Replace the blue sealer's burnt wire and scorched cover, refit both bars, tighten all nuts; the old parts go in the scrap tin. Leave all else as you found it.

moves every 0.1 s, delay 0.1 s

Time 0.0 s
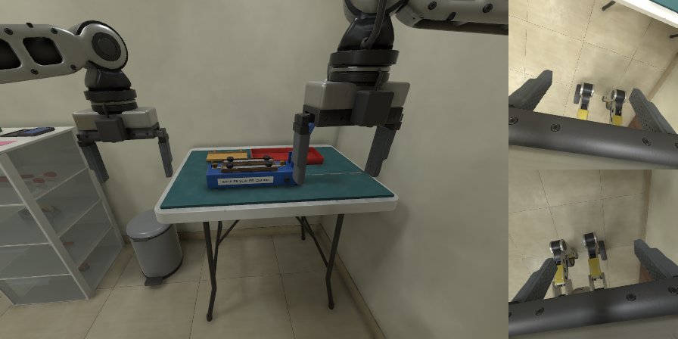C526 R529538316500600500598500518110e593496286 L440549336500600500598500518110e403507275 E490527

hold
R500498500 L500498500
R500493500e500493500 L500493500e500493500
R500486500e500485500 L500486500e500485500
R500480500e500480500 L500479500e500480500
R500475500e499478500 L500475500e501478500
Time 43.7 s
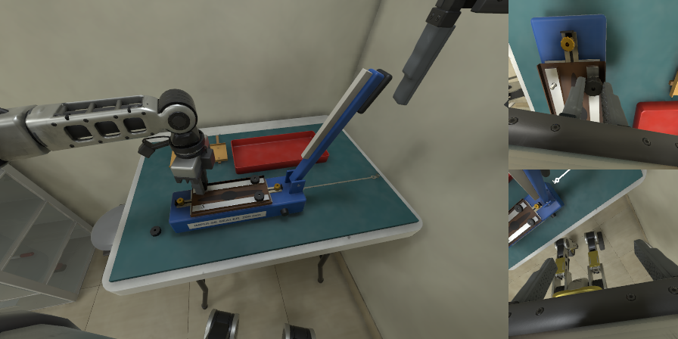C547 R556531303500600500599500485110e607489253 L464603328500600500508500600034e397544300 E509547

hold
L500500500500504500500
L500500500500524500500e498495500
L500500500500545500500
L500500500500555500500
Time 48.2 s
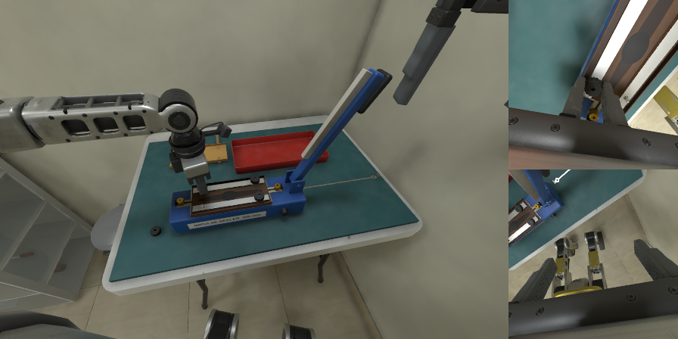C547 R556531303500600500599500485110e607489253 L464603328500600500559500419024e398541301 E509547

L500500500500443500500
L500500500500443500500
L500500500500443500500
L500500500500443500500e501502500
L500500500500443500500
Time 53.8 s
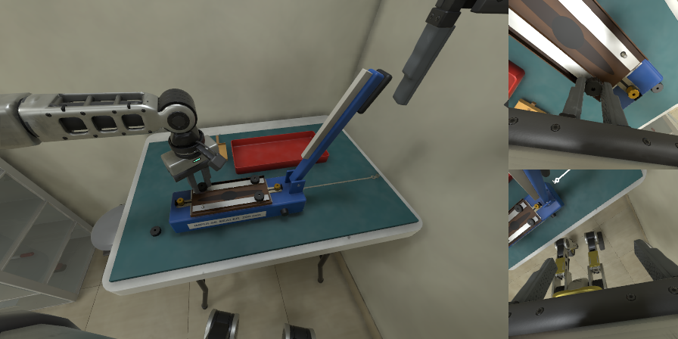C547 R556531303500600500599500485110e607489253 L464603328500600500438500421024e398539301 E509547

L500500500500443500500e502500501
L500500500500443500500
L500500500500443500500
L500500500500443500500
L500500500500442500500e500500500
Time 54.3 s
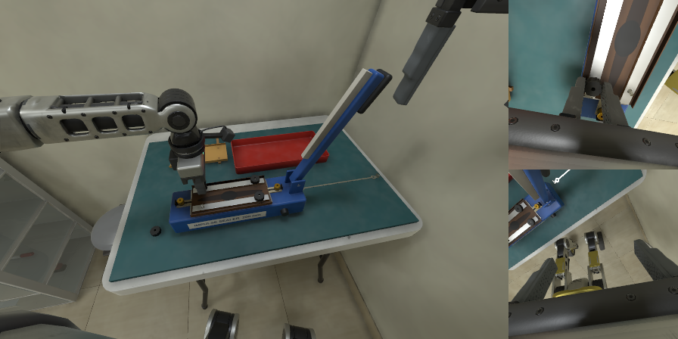C547 R556531303500600500599500485110e607489253 L464602328500600500539500408024e397541301 E509547

L500500500500442500500
L500500500500443500500
L500500500500443500500
L500500500500443500500e500501500
L500500500500443500500
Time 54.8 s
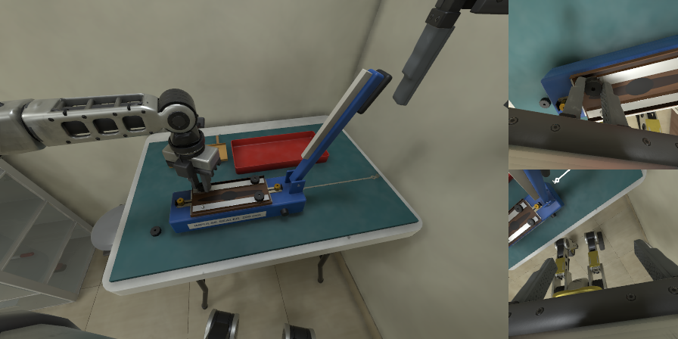C547 R556531303500600500599500485110e607489253 L464603328500600500600500491024e397541300 E509547

L500500500500443500500
L500500500500443500500
L500500500500443500500e500500500
L500500500500443500500
L500500500500443500500
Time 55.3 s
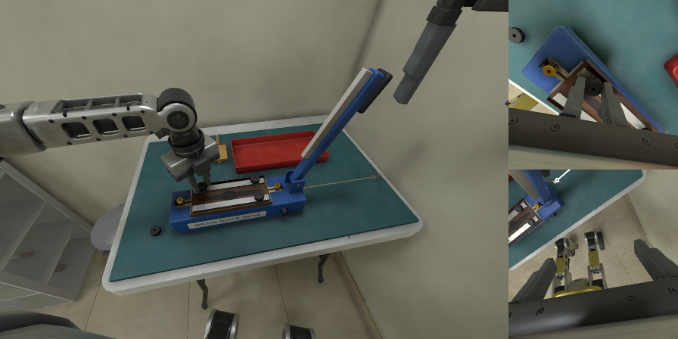C547 R556531303500600500599500485110e607489253 L464602328500600500556500583024e397542300 E509547

L500500500500456500500
L500500500500479500500
L500500500500494500500
hold
hold
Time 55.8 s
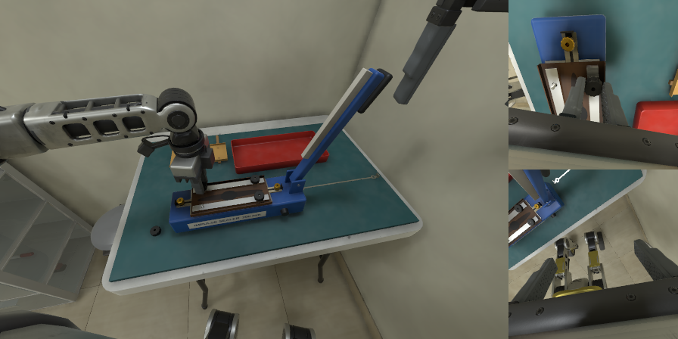C547 R556531303500600500599500485110e607489253 L464602328500600500507500600024e397543300 E509547

L500500500500501500510
L500500500500500500509
L500500500500500500500
hold
L500500500500513500500
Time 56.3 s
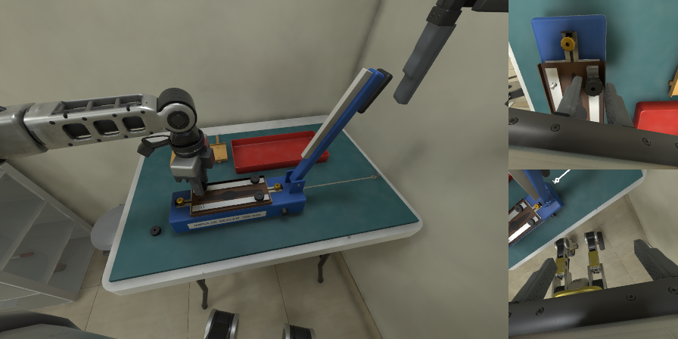C547 R556531303500600500599500485110e607489253 L464602328500600500508500600033e397543300 E509547

L500500500500535500500
L500500500500551500500e500494501
L500500500500555500500
L500499501500556500500
L500500500500556500500
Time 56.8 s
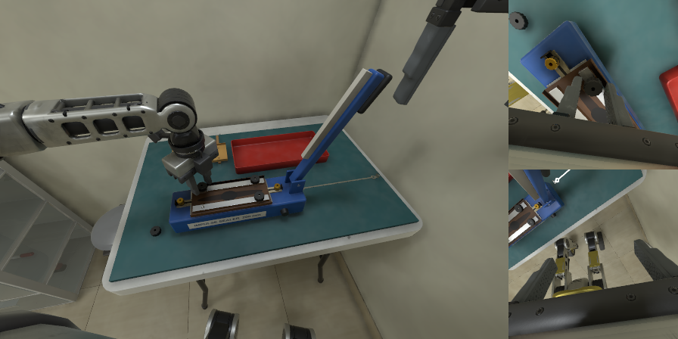C547 R556531303500600500599500485110e607489253 L464602328500600500574500567033e397542300 E509547

L500500500500556500500
L500500500500557500500e501497501
L500500500500557500500
L500500500500556500500
L500500500500556500500e501496501
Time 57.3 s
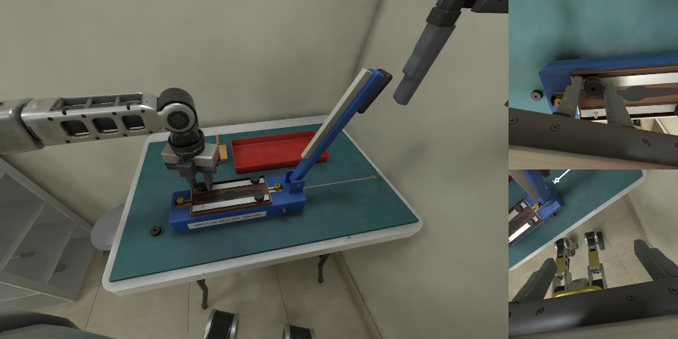C547 R556531303500600500599500485110e607489253 L464602328500600500595500468033e397541300 E509547

L500500500500556500500
L500500500500556500500
L500500500500556500500
L500500500500556500500e501496501
L500500500500556500500
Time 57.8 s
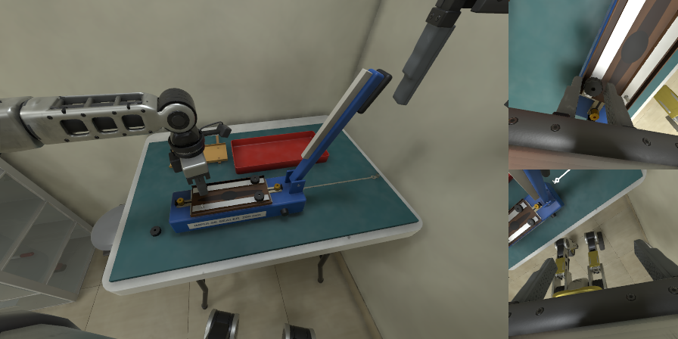C547 R556531303500600500599500485110e607489253 L464602328500600500519500402033e398540301 E509547

L500500500500557500500
L500500500500557500500
L500500500500556500500e501497501
L500500500500556500500
L500500500501556500500
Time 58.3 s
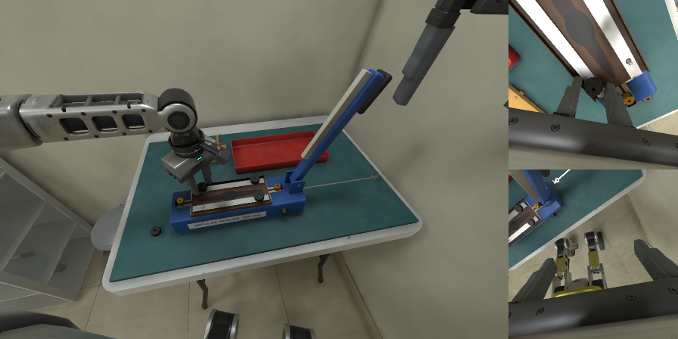C547 R556531303500600500599500485110e607489253 L464602328500600500423500436033e398538301 E509547

L500500500501556500500
L500500500500556500500e501495501
L500500500500556500500
L500500500500556500500
L500500500500557500500
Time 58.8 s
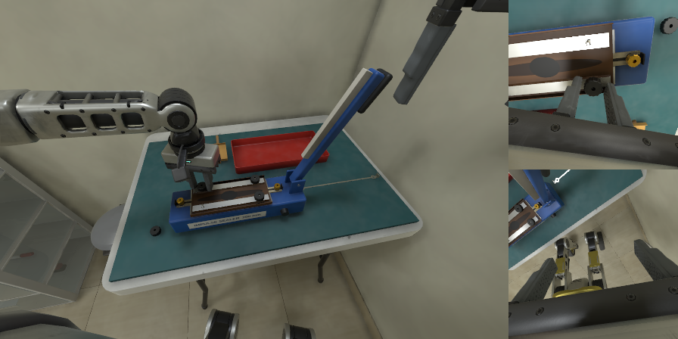C547 R556531303500600500599500485110e607489253 L464602328500600500406500535033e398537301 E509547

L500500500500544500500
L500500500500521500500
hold
hold
L500500500500500500467
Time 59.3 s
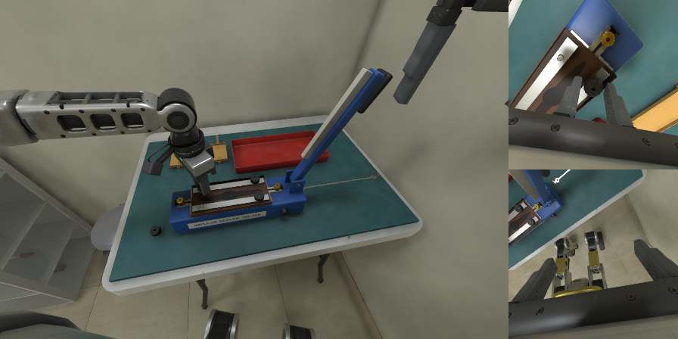C547 R556531303500600500599500485110e607489253 L464602328500600500435500576033e398537301 E509547

hold
hold
hold
L500500500500496500500
L500500500500476500500e500499500
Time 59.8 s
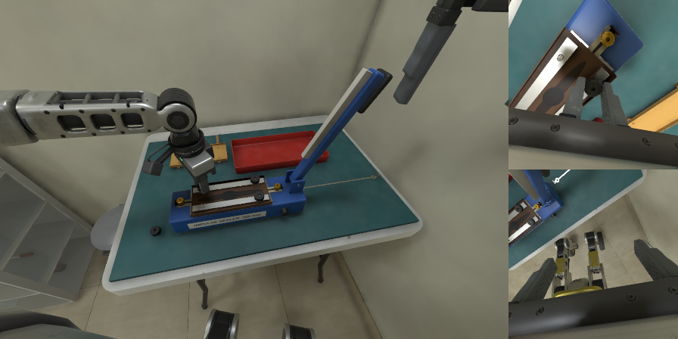C547 R556531303500600500599500485110e607489253 L464602328500600500434500575024e398537301 E509547

L500500500500455500500
L500500500500446500500
L500500500500444500500e500501500
L500500500500444500500
L500500500500444500500
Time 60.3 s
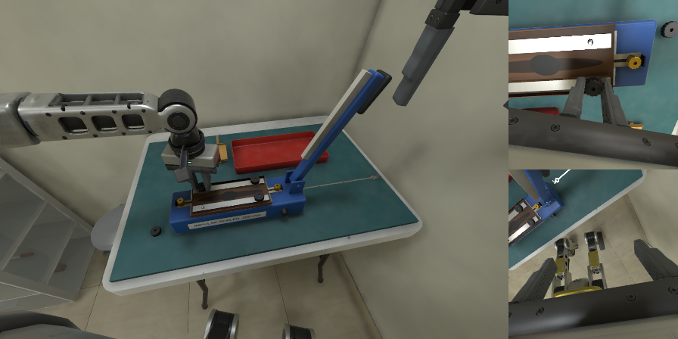C547 R556531303500600500599500485110e607489253 L464603328500600500401500489024e398538301 E509547

L500500500500444500500e500501500
L500500500500443500500
L500500500500443500500
L500500500500444500500e500501500
L500500500500444500500
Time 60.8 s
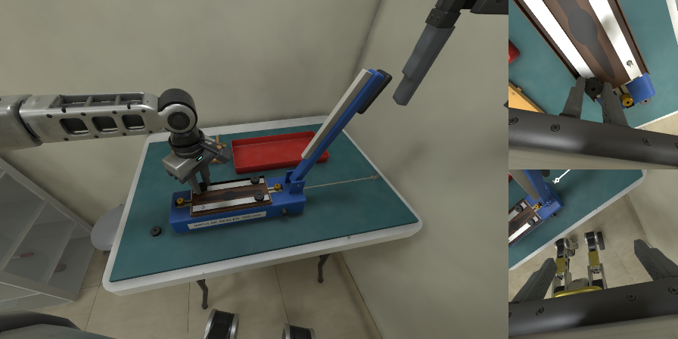C547 R556531303500600500599500485110e607489253 L464602328500600500461500408024e398539301 E509547

L500500500500444500500
L500500500500444500500
L500500500500443500500e500501500
L500500500500443500500
L500500501500444500500
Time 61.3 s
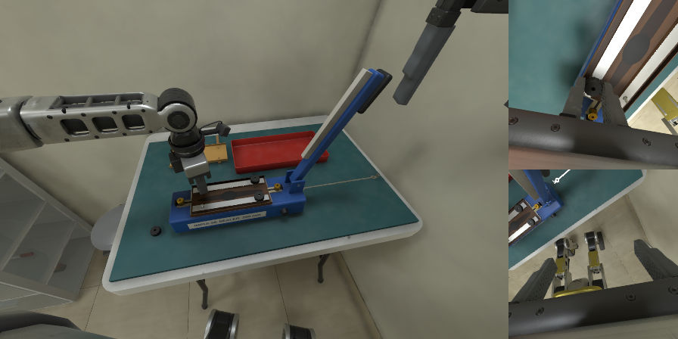C547 R556531303500600500599500485110e607489253 L464602328500600500561500421024e397540301 E509547

L500500501500444500500e500500500
L500500501500444500500
L500500501500444500500
L500500501500443500500
L500499501500443500500
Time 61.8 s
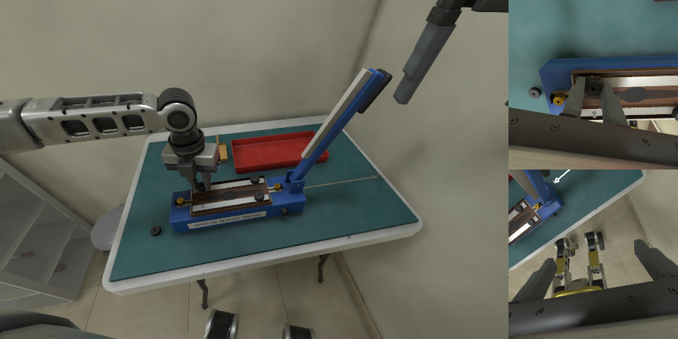C547 R556531303500600500599500485110e607489253 L464602328500600500599500514024e397542300 E509547

L500499501500444500500e500500500
L500499500500444500500
L500499500500444500500
L500499500500444500500
L500500500500447500500e501502500
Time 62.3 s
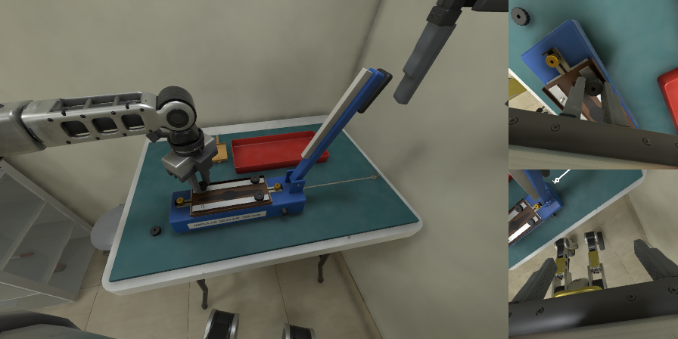C547 R556531303500600500599500485110e607489253 L464601328500600500537500593024e397543300 E509547

L500500500500467500500
L500500500500488500500
hold
hold
L500494500
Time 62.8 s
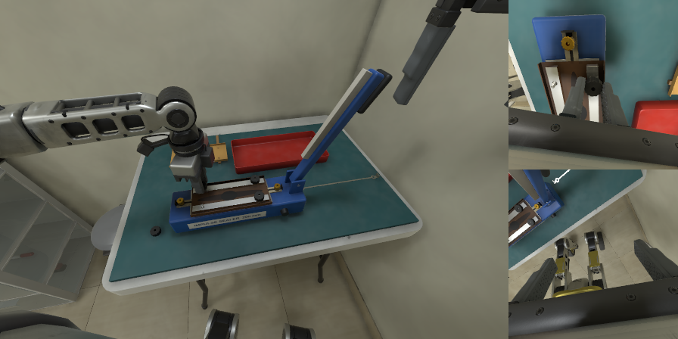C547 R556531303500600500599500485110e607489253 L464602328500600500507500600024e397543300 E509547

L499488501500503500500
L495485505500513500500
L489487510500525500500
L483495515500537500500
L480504518500546500500e492495494
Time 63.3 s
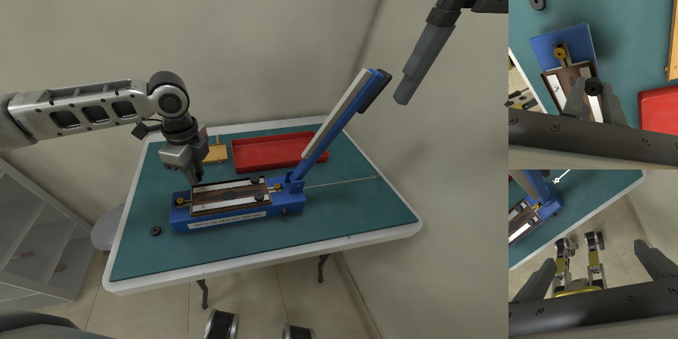C547 R556531303500600500599500485110e607489253 L460596332500600500541500591024e395541299 E509547

L478511518500550500500
L478513518500551500500
L478516517501552500500
L478518516501552500500
L478519516500552501500
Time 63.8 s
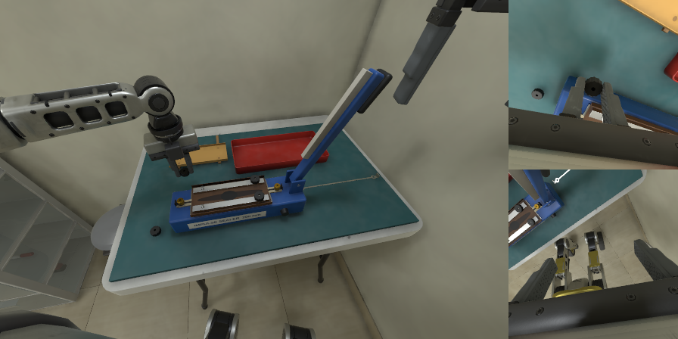C547 R556531303500600500599500485110e607489253 L448603341501600500598500519024e392541296 E509547

L478519515500552500500e498501498
L479521514500549500500
L481522513501543500500
L488526508501529500500
L495526504500514500500
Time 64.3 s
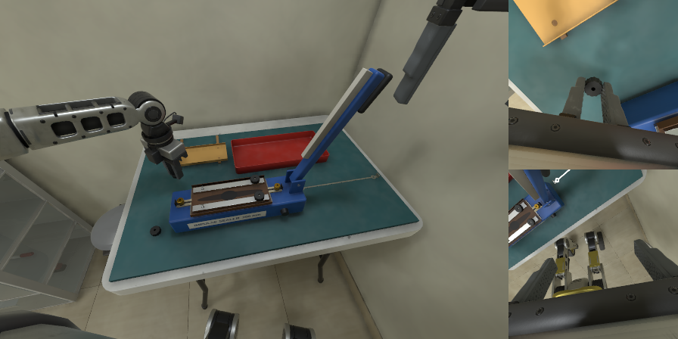C547 R556531303500600500599500485110e607489253 L437616348500600500582500443024e392544295 E509547

L499522502500505500500
L500515500
L500508499
hold
hold
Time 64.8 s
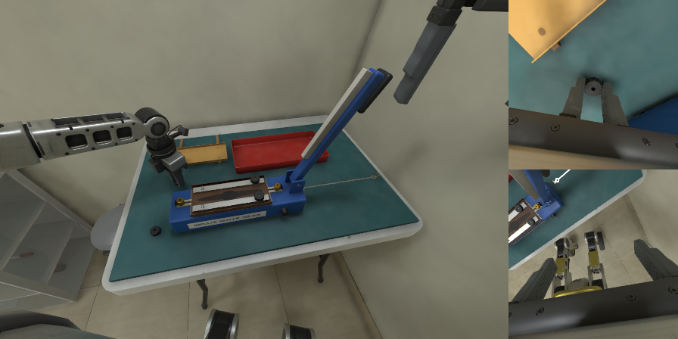C547 R556531303500600500599500485110e607489253 L437623349500600500579500439024e393547295 E509547

hold
L500500500500500500513
hold
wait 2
L500496500
L500490500
